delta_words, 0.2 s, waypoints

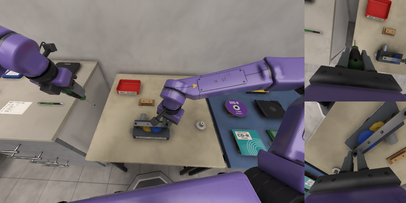R 71 476 243, 0 100 0, -82 0 57, 16. L -292 321 296, 2 95 31, 100 0 -5, 35. Base. Head -8 52. Camera 575, 0 79 62, 100 0 0

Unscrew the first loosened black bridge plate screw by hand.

R right 0 cw 36 L right 0 close 10
